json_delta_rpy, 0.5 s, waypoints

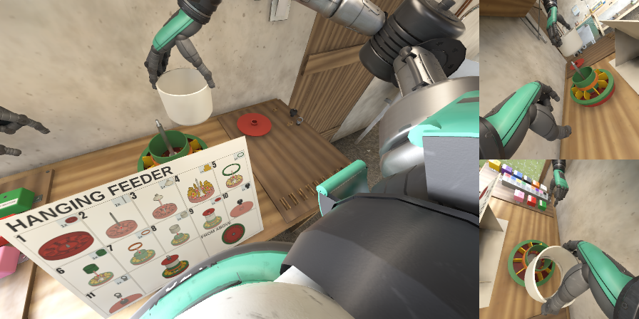R 472 -125 316, -4 -4 -100, 56 82 -6, 96, tips 15 -20 119, 21 113 120, 4 113 122, -13 109 121, -28 105 102. L 555 233 238, 7 -32 -95, -17 93 -33, 39, tips 15 -10 125, 15 -84 126, 6 -44 75, -10 -40 66, -22 -39 60. Base. Head -31 50. Camera 89 -40 517, 50 -33 -80, -52 -85 3

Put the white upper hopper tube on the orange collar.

{"right": {"position": {"x": 33.9, "y": 85.2, "z": -32.9}, "rotation": {"roll": 0.1, "pitch": -0.4, "yaw": 3.3}, "thumb": {"thumb_x": -3.0, "thumb_y": 8.5, "thumb_z": 2.1}, "index": {"index_x": -1.1, "index_y": -9.6, "index_z": 3.4}, "middle": {"middle_x": 0.1, "middle_y": -6.1, "middle_z": 1.3}, "ring": {"ring_x": 1.0, "ring_y": -8.0, "ring_z": 2.0}, "little": {"little_x": 0.1, "little_y": 0.8, "little_z": -0.3}}, "left": {"position": {"x": -0.4, "y": -0.1, "z": 0.0}, "thumb": {"thumb_x": 0.0, "thumb_y": 0.1, "thumb_z": 0.0}, "index": {"index_x": 0.0, "index_y": 0.1, "index_z": 0.0}, "middle": {"middle_x": 0.0, "middle_y": 0.1, "middle_z": -0.5}, "ring": {"ring_x": 0.2, "ring_y": -0.2, "ring_z": -0.4}, "little": {"little_x": 0.2, "little_y": 0.0, "little_z": 0.0}}, "base": {"forward": 0.0, "left": 0.1, "turn_left": 0.0}}
